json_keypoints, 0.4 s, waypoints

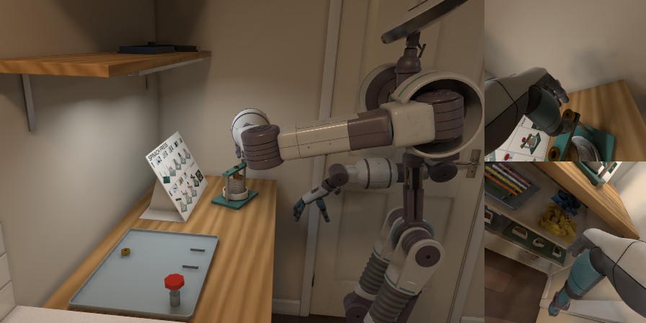R 232 -385 752, -9 -6 -99, 99 -14 -8, 119, tips 21 -14 152, 30 130 154, 6 130 155. L 567 -386 1042, 6 -13 -99, -35 92 -14, 41, tips 21 -26 154, 30 -88 154, 5 -88 154. Base. Camera 455 1233 1555, 7 -95 -31, -100 -8 3
{"right": {"points": [243.0, -377.7, 871.7, 163.2, -374.9, 758.4, 300.2, -395.0, 746.6], "thumb": [21.4, -13.6, 151.9], "index": [29.9, 129.6, 153.6], "middle": [5.8, 130.3, 154.5]}, "left": {"points": [559.8, -370.1, 1160.7, 555.7, -357.5, 1037.5, 577.6, -414.3, 1046.3], "thumb": [21.3, -26.1, 153.6], "index": [30.0, -88.1, 154.4], "middle": [5.2, -87.8, 154.0]}, "base": [0.0, 0.0, 0.000]}

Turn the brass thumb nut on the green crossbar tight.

{"right": {"points": [243.1, -377.5, 871.3, 163.4, -375.0, 757.9, 300.4, -395.1, 746.3], "thumb": [21.2, -13.5, 151.9], "index": [30.0, 129.5, 153.6], "middle": [5.7, 130.2, 154.5]}, "left": {"points": [585.0, -385.5, 1161.1, 582.5, -377.7, 1038.8, 600.3, -423.6, 1045.7], "thumb": [22.1, -30.3, 152.5], "middle": [5.2, -87.2, 153.7]}, "base": [0.2, -0.5, 0.000]}
